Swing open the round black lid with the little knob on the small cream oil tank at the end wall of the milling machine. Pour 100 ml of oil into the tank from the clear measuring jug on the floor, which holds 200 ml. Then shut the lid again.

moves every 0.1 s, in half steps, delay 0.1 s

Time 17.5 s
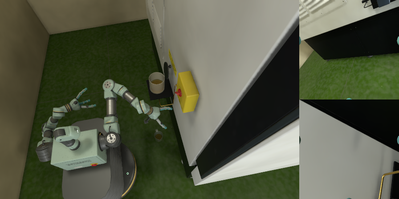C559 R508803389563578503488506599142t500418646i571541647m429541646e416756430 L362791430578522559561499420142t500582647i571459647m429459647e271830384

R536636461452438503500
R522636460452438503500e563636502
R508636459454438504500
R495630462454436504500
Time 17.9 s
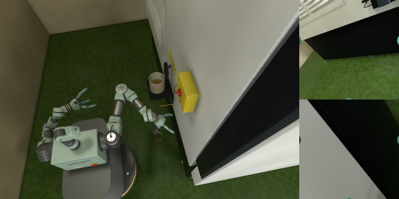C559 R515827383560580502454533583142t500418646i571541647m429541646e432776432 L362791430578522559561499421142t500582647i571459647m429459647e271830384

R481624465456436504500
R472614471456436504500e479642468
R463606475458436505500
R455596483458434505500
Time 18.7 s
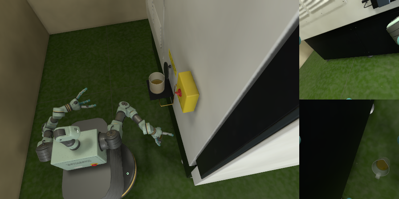C559 R505865375554584503416554505142t500418646i571541647m429541646e422823421 L362791430578522559561499421142t500582647i571459647m429459647e272830383

R446576518462432504500e400570438
R453586532465432502500e400562434
R462598549467432502500e415542443
R471618563467432502500e437512469
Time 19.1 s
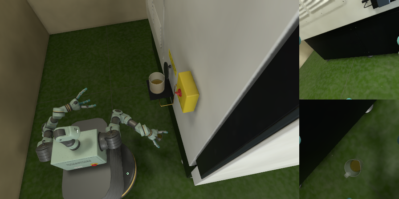C559 R496878378551586505422548460142t500418646i571541647m429541646e406836410 L362791430578522559561499421142t500582647i571459647m429459647e272830384

R478632579469430503500e459502484
R482640588471432501500e481496495
R483644592473436502500e495502497
R481646590475442500500e511506498
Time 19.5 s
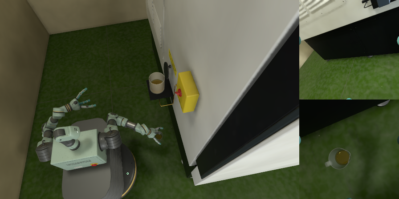C559 R491900390546588508446536424142t500418646i571541647m429541646e398838406 L362791430578522559561499421142t500582647i571459647m429459647e272830383

R482646584480448499500e527512498
R487636565484460498500e538518495
R490618545490472500500e543524490
R495590523e539520491
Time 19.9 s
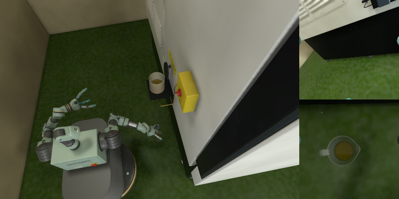C559 R488926405543590510473524407142t500418646i571541647m429541646e402840405 L362791430578522559561499421142t500582647i571459647m429459647e272830383

R498562510e531518491
R500532502e520510494
Re509506496
R500502498
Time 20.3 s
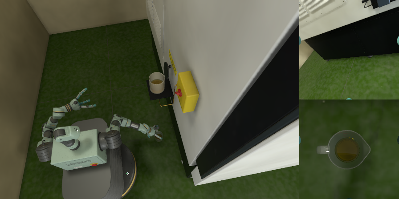C559 R488939408542590511479521405142t500418646i571541647m429541646e407843404 L362791430578522559561499421142t500582647i571459647m429459647e272830383

hold
hold
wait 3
R502498500
hold
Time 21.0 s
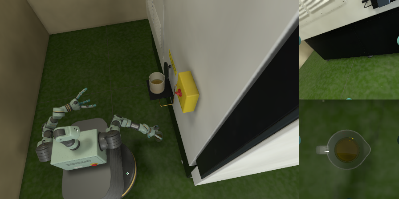C559 R488939408542590511479522405142t500418646i571541647m429541646e408843403 L362791430578522559561499421142t500582647i571459647m429459647e272830383

hold
hold
R502510500
R506528501500498500500
R513558505e536536467
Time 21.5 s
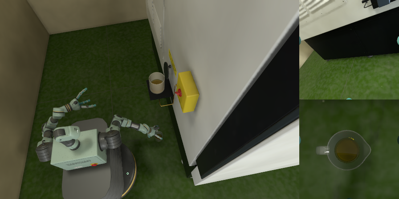C559 R488940408542590511479522405142t500418646i571541647m429541646e408843403 L362791430578522559561499421142t500582647i571459647m429459647e272830383

R519582508e553552449
R523596507e570556438
R523596507500498500500e584550439
R521582505e590536449
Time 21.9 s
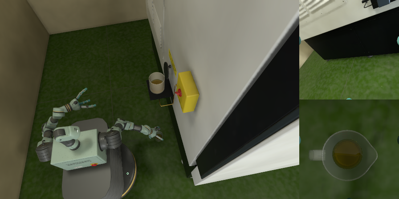C559 R491952409542590511479521404142t500418646i571541647m429541646e416851396 L362791430578522559561499421142t500582647i571459647m429459647e272830383

R519566506e592522460
R513546505e579510471
R510532502e569504479
R508522502e561500483
